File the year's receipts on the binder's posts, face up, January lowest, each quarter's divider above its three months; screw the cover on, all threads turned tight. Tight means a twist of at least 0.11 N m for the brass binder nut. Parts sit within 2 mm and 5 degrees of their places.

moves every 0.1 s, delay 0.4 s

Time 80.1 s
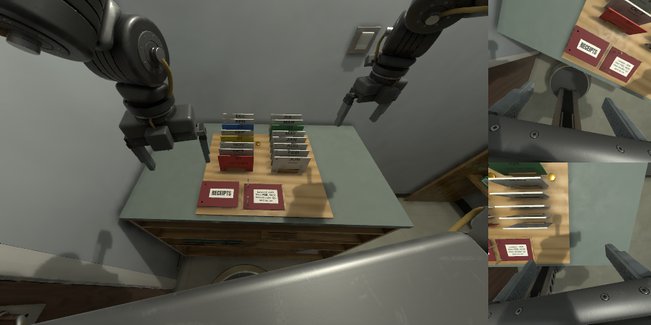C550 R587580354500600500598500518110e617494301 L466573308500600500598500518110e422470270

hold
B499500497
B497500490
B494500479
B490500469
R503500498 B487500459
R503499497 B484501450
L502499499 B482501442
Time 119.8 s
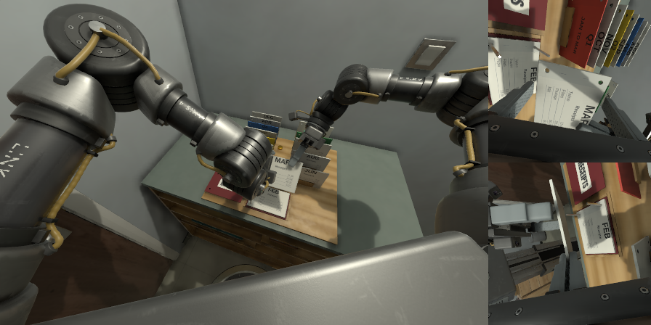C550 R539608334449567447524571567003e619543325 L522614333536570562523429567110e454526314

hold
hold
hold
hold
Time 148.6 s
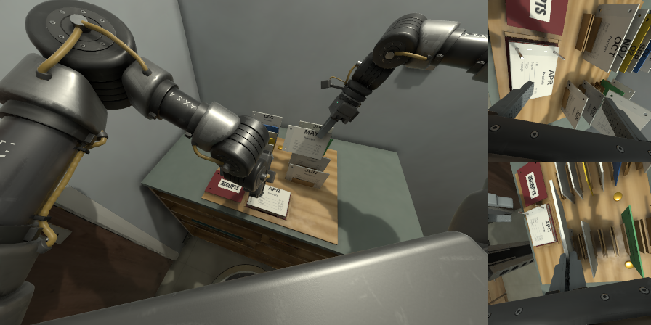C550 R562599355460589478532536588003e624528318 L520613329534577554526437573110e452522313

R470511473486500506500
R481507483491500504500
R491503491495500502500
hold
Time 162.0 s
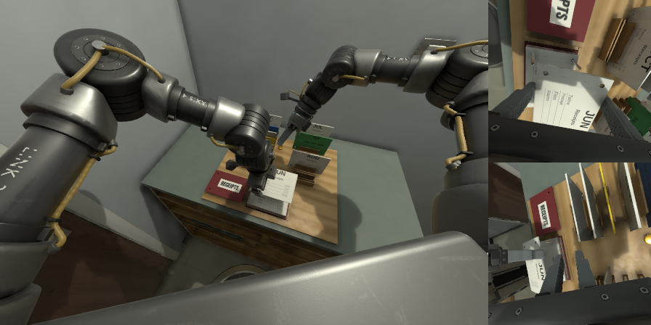C550 R534611364453587482530534589020e609535330 L520625329522595522532471590104e450530316

R493506521512501498500 L499505497493500502500
R496503511506501499500 L499502499
hold
R500500500501500500500
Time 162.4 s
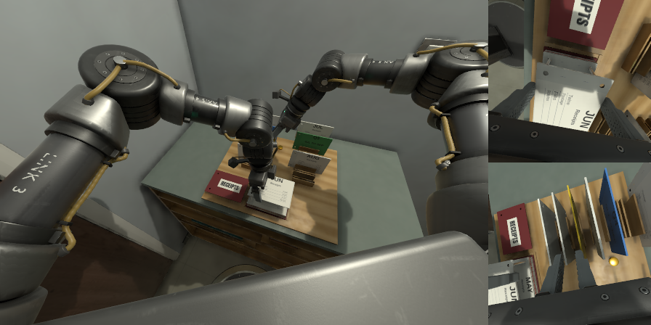C550 R528616380458590509533506594020e603537334 L518631326514599498533498594104e454536316

Re501496499
hold
hold
R499501500 L500501499
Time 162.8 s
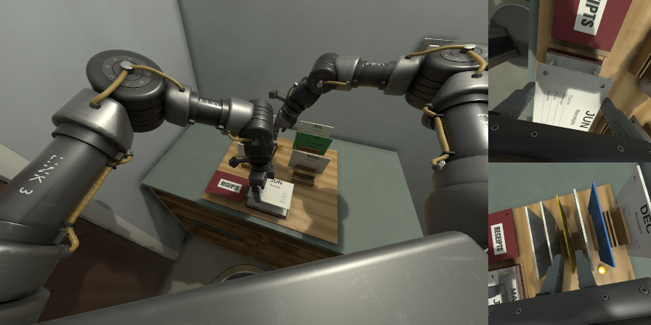C550 R528616383459590514533500594020e602538334 L518632326513599495533500594104e454537317

R499504500 L500504499
R499508499 L500508499
R500512499 L500512500
R500515500 L500519500
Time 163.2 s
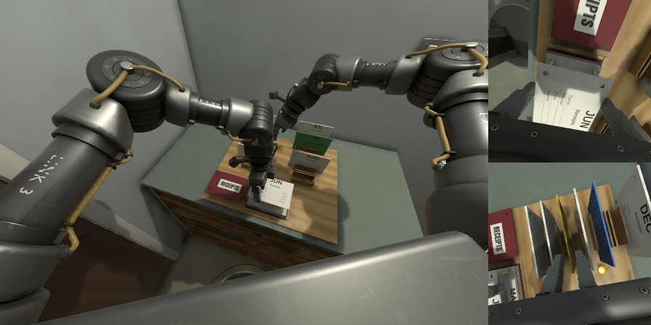C550 R528617383459590515533500594020e602537334 L518632326513599495533500594104e454537317

R500515500 L499524500
R500513500 L500522500
R500511499 L499516500
R500506500 L500508499
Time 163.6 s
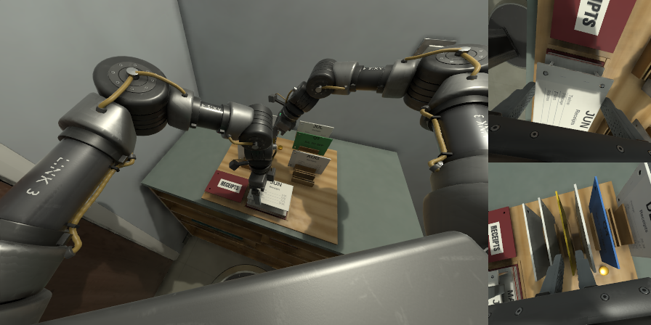C550 R528621383459590514533500594020e602540335 L518637326513599495533500594104e455541317

hold
L500500500
R499500499500500500480 L500500500500500500510
hold
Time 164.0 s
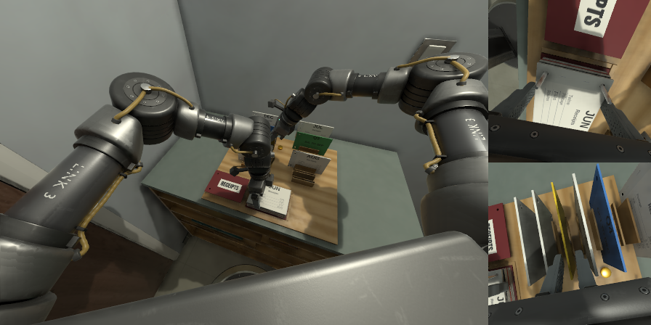C550 R528626383459590514533500594020e602543335 L518644326513599495533500594104e456546317

hold
hold
hold
hold
R500494500 L500487500502500499500
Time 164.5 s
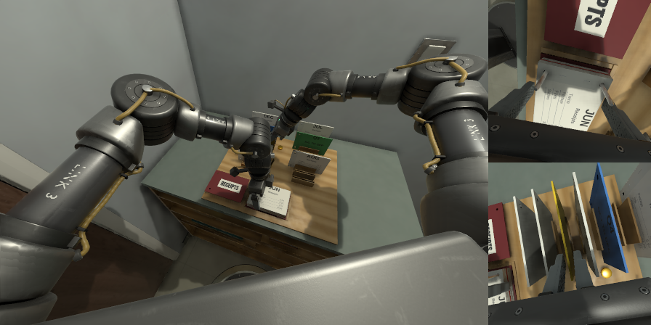C550 R527626383459590515533500594003e602543335 L518644326513599495533500594110e456546317

R500485500 L500473501505500498500
R500468500 L501462502511500497500
R500454499 L501460502515500495500
R500445499e501467493 L501466502517500494500
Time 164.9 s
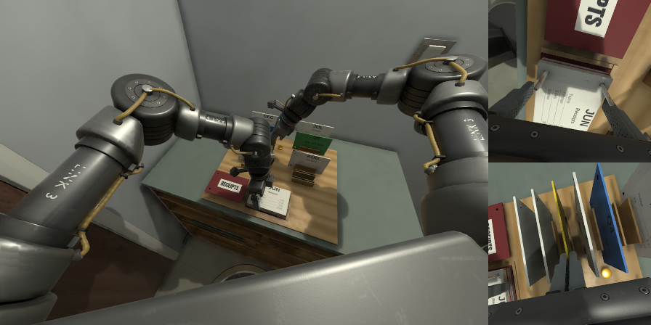C550 R527625383459590514533500594002e602542335 L518643326513599496533499594110e455545317

R500446498e500466492 L501474503518500493500
R501454493497500501500 L502479504519500493500
R504467485493500502500 L502479504519500493500
R508486474488500504500 L503479503518500494500e505481494
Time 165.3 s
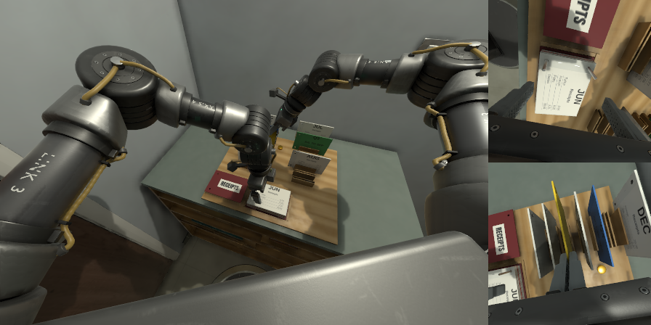C550 R528609383459590515533500594002e603533333 L519628327520597515532479592110e450533317

R511501464484500506500 L503478503518500494500e507482494
R512510458482500507500 L503478503518500494500
R512511457481500507500 L502479502518500494500
R511513456481500507500 L501484501514500495500
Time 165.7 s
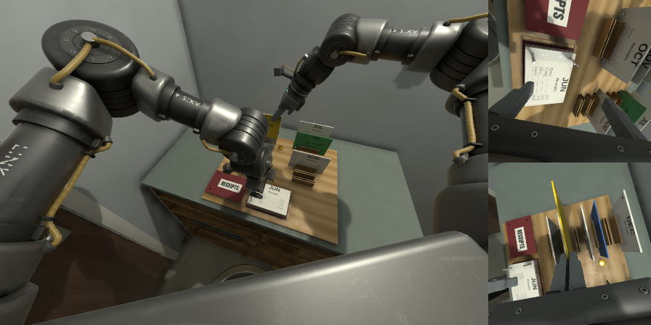C550 R529595379457590509533506594002e604526330 L520620328528589536529456585110e449528316

R511513456480500507500 L500488501510501496500
R511513456480500507500e521519489 L500494501
R511513457481499507500e521519488 L500498500502500500500
R511514457482499507500e521521487
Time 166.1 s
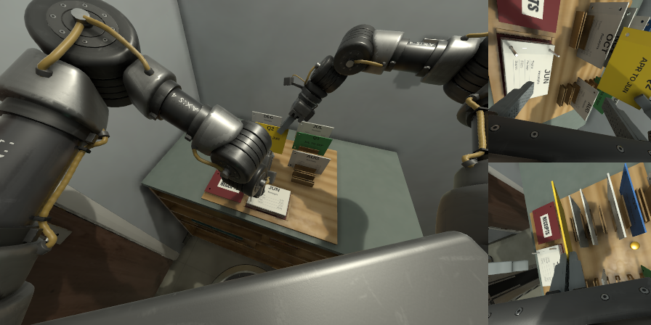C550 R533599362449585488532532589002e613531327 L520612329535575557525434571110e452522313

R511513458483500506500e519522486
R508509469487500505500e516516490 L500500500
R505506481491500503500
R501502492
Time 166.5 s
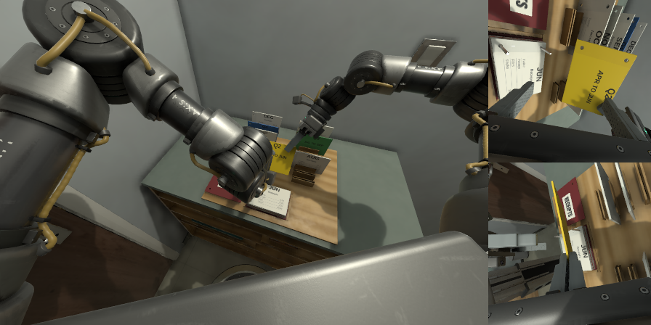C550 R538604345442574466527557577002e622538322 L521609329537570561524429567110e455520312

hold
hold
R500500500
hold
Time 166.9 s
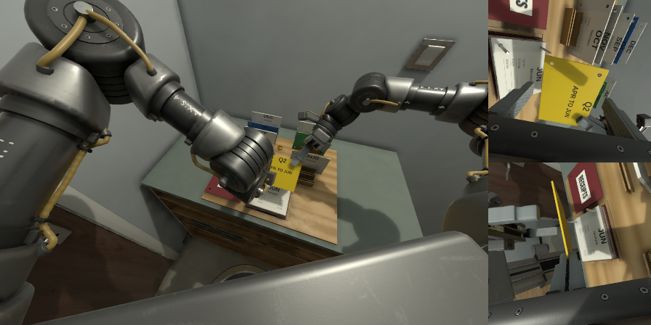C550 R541608334437564455524571567002e628546318 L520610329536570561524429567110e455520312

hold
L500501502
L500504504
L501509508
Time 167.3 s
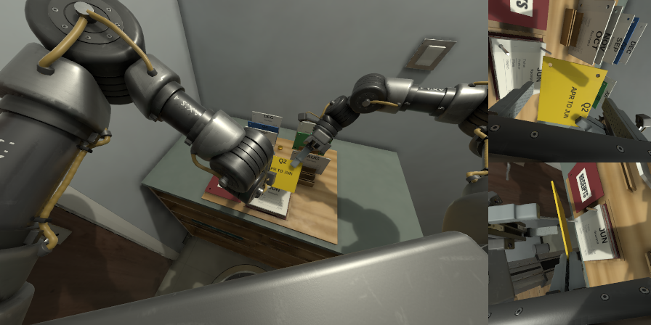C550 R541608333438564455524571567002e628546318 L520610329536570561524429567110e455520312

L503512511
L503510510
L502506507
L501503502
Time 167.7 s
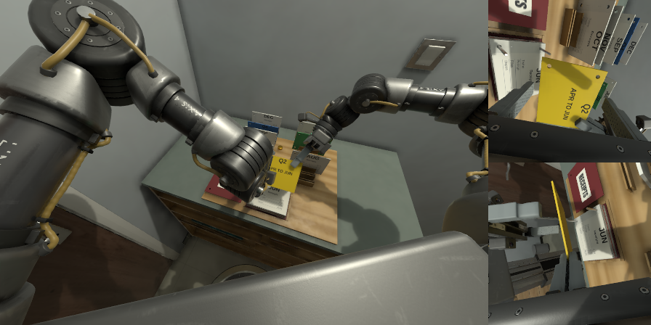C550 R541608333438564455524571567002e628546318 L521611330536570561524429567110e455521313

R500499499
hold
L500500500500500500487
hold
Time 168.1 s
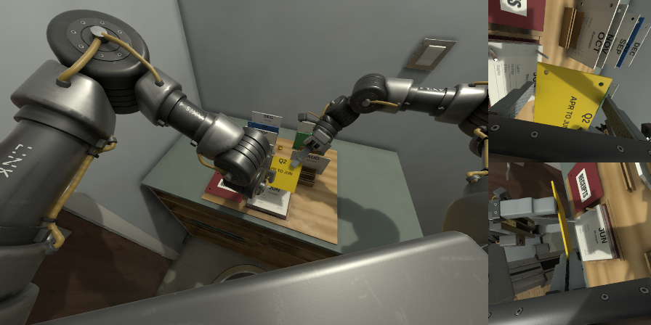C550 R541608333438564455524571567002e628546318 L522614334536570561524429567110e453526314

hold
hold
hold
hold
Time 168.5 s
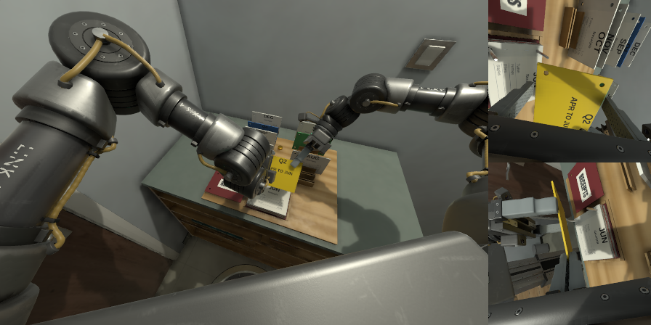C550 R541608333438564455524571567002e629546318 L522615334536570561524429567107e453526314

R500500500500500500518 L500499500500500500490
hold
hold
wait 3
R500498502 L499500499
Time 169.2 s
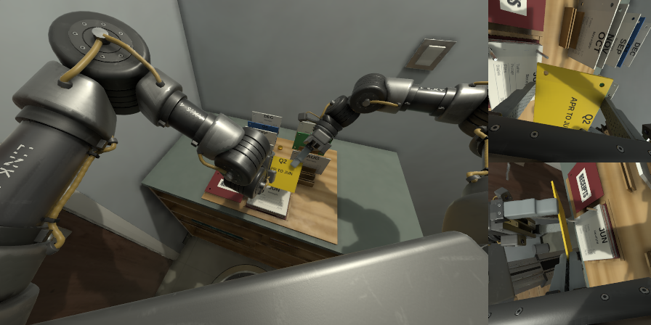C550 R541608333438564455524571567016e629546318 L522614334536570561524429567104e453526314

R502494505 L499501499499500500500
R508490515502500499500 L499503498496500501500
R518488529505500497500 L499507497491500503500
R528492541510499495500 L498511495486500505500
R535499547514499492500 L497515493482500506500
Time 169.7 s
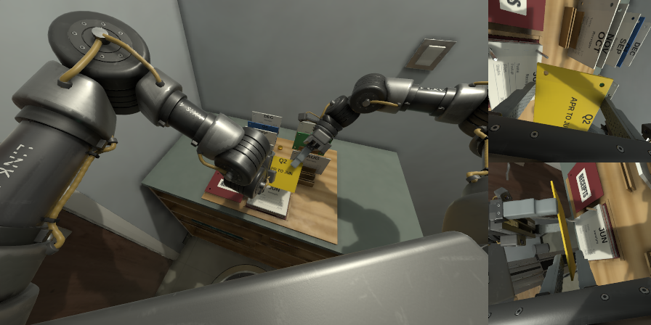C550 R541608334438564455524571567020e628546318 L522614334536570561524429567104e453526314

R539506549516499491500e487477506 L496516492480500506500
R541509549517499490500 L496516492480500507500
R542509549518498490500 L496516492480500507500
R542509548518498489500 L497516492480500507500
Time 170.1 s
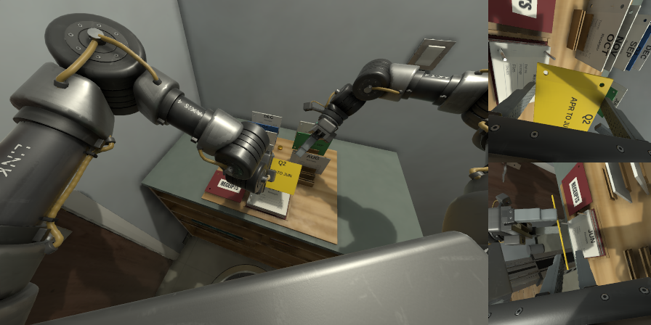C550 R548604344440569459526565571020e626540320 L521617333533578553526438574104e451527315

R542509549517499489500 L497515492481500507500
R541509549517499490500 L497515492481500507500
R541508549517499490500 L497514492483500506500
R541508548518499490500 L498511494486500505500
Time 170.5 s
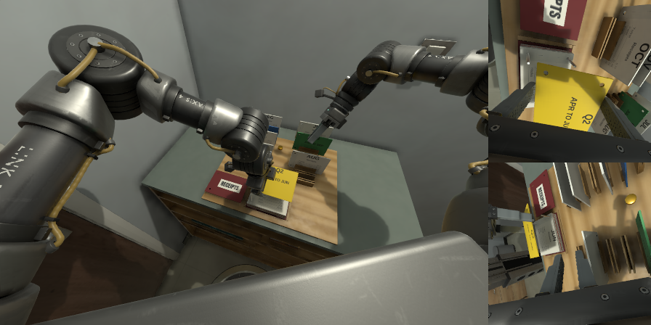C550 R564607364450583476531544584020e622533322 L520624330525592529531464588104e449530316

R535507541515499491500e494509506 L498507496491500503500
R525505529511499493500e495511506 L499503498
R513502516
R505501506503500498500 L500500500500500500500
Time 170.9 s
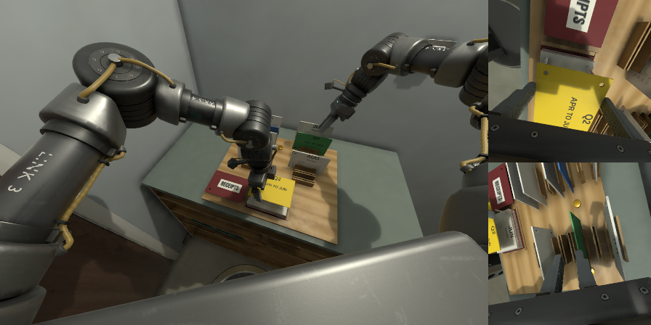C550 R582610386463593498534515593020e616531325 L519631326515599501533494594104e453536317

R501500501
hold
hold
R500502500 L499501500
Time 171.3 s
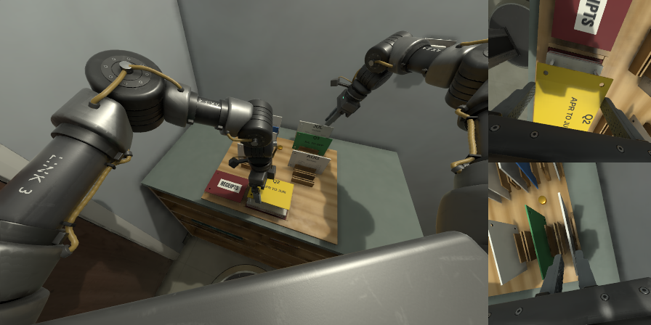C550 R591612396470595509533501594020e614534327 L518632325513599496533500594104e454537317

R500504500 L499503500
R499508500 L499507500
R499512500 L500511500
R500515500 L500518500
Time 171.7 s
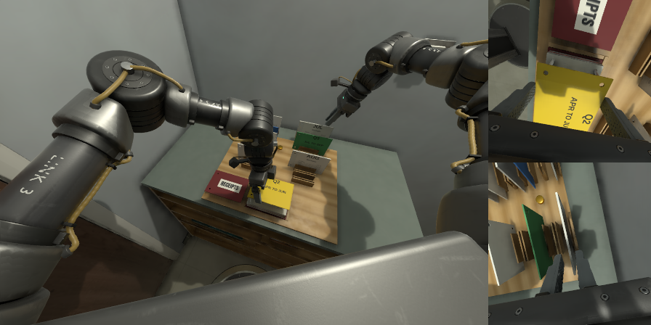C550 R591612397471595510533500594020e615534327 L518632326513599495533500594104e454537317

R500515501 L500522500
R500513500 L500520500
R499510500 L499515500
R500506500
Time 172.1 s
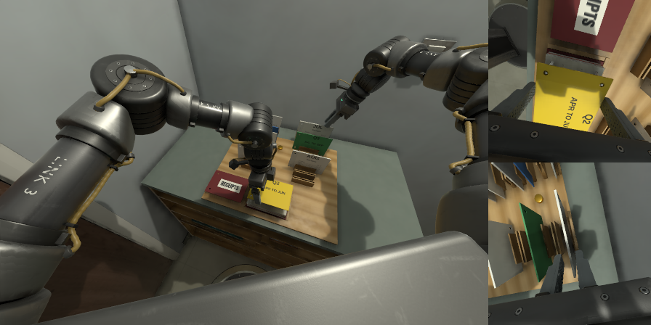C550 R591615397471595510533500594020e615536327 L518635326513599495533500594104e454539317

L500502499
hold
R499500499
R499500499500500500480 L500500500500500500510
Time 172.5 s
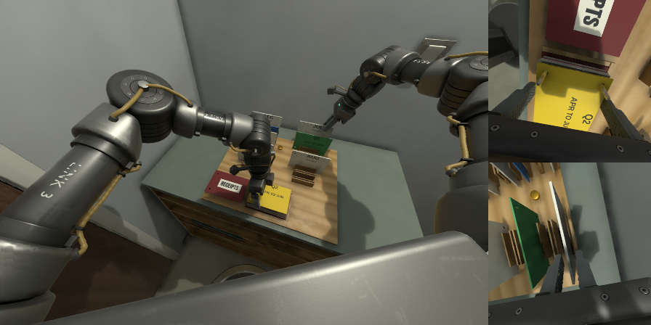C550 R591621397471595510533500594020e615539328 L518643326513599495533500594104e455545317

hold
R500499500
hold
hold
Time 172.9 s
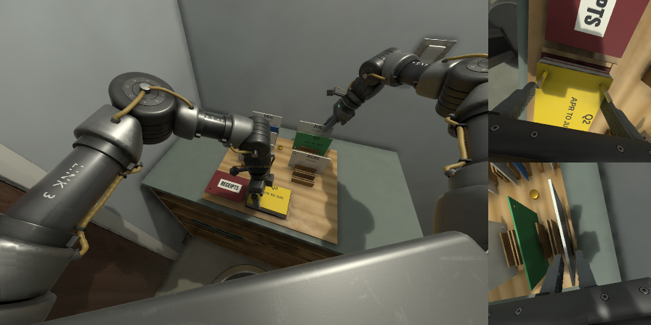C550 R591621397471595510533500594020e615539328 L518643326513599496533500594104e455545317

hold
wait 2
R500494500 L500488500502500499500
R500486500 L500475501505500498500
R500470500 L500464502510500497500
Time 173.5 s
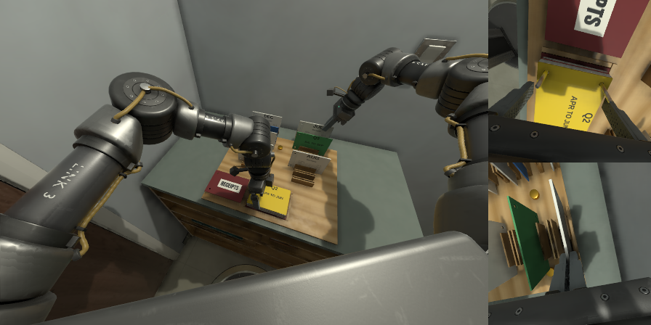C550 R591621397471595510533500594003e615539328 L518643326513599495533500594110e456545317

R499456500 L500463502514500496500
R498447499500500500500 L501467502517500494500e490471496
R496447496499500501500 L501475503518500493500
R489455487495500502500 L502480503518500493500
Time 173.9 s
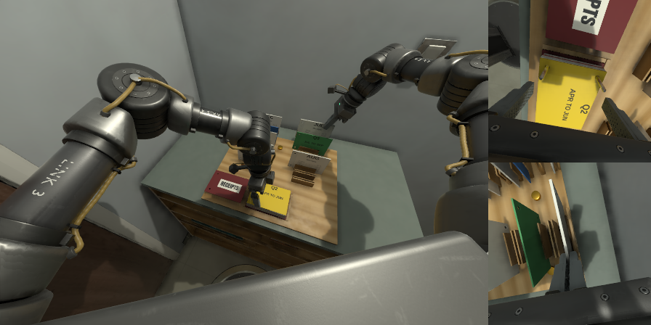C550 R592616396471595510533501594003e614536327 L518635326516599502533493594110e453539317

R481467477492500503500e495476495 L502480503517500494500
R474485469489500504500e501485494 L502480503518500494500
R470499464488500504500e506494494 L502479503518500494500
R469508461487500505500e508502496 L502479502518500494500
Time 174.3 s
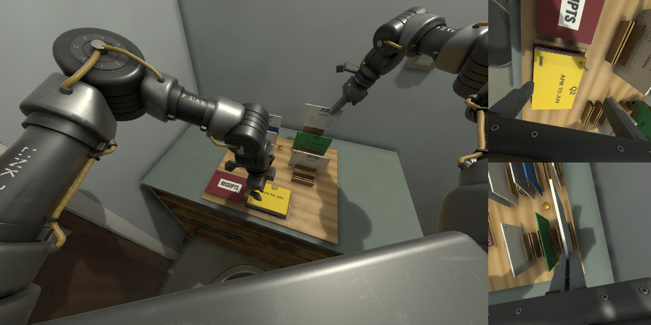C550 R591597396470595509533501594003e613528327 L519624327523595523532470590110e450530316

R468511461486500505500e508506497 L502479503518500494500
R468512461486500505500e506505498 L501483502515500494500
R468512462486500505500e506506498 L501487501511500496500
R467512461487500506500e507510499 L500493501506500498500
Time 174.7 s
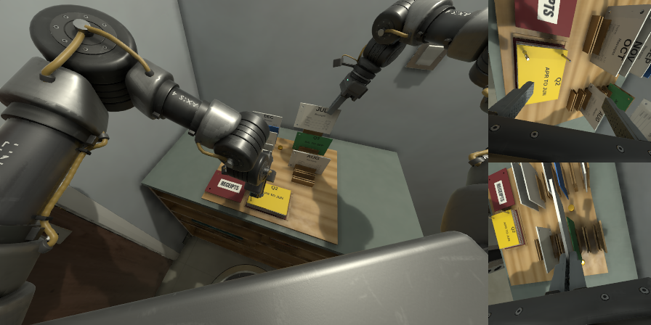C550 R580592383466594495533517593003e613521324 L520616329531583546528446580110e450525315

R467512461487500506500 L500497500503500499500
R467512461487500505500
R467513461486500505500
R467513461486500505500
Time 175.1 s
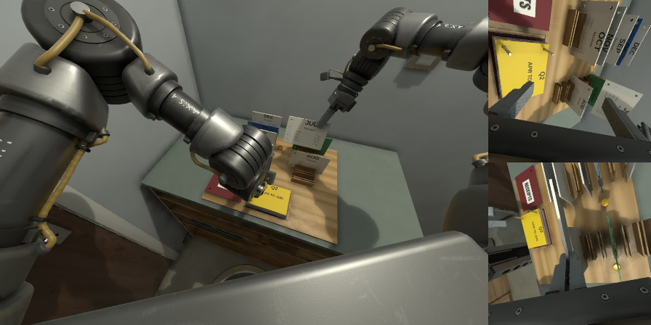C550 R566598365459588476531538587003e617524323 L520610329536571561524430567110e455520312

R467513461486500506500
R467512462487500506500
R470512464488500505500
R478509473491500504500
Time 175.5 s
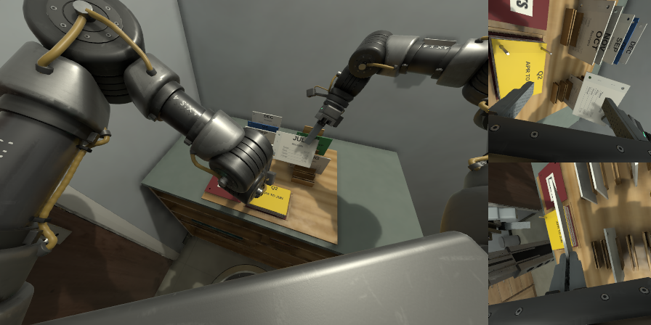C550 R552603350454579460528556578003e619532324 L520610329536570562523429567110e455520312

R486505484494500503500
R493502493
R497501497
hold
